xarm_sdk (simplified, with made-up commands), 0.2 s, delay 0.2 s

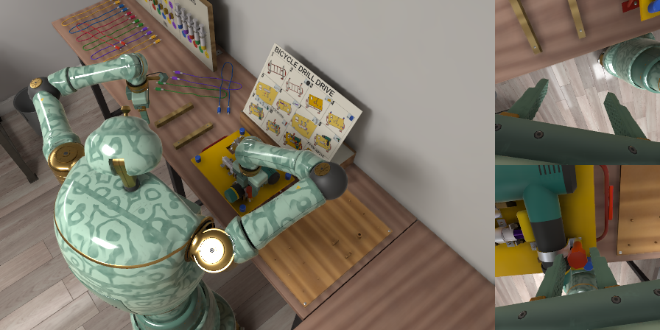R 365 -144 144, 0 0 -100, -22 -97 0, 36. L 407 302 226, 0 -1 -100, -78 -62 0, 81. Base. Camera -256 -516 1349, 48 29 -83, 52 -85 0
right.set_servo_cartesian([365.2, -144.2, 144.1, 179.9, 0.2, -13.0])
right.set_gripper_position(274)
left.set_servo_cartesian([406.7, 301.9, 226.0, 179.9, -0.4, -51.4])
left.set_gripper_position(625)
base.move(0.0, 0.0, 0.0)

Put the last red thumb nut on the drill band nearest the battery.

right.set_servo_cartesian([364.4, -145.1, 152.2, 180.0, 0.2, -13.2])
left.set_servo_cartesian([406.7, 301.7, 225.9, 179.9, -0.3, -51.4])
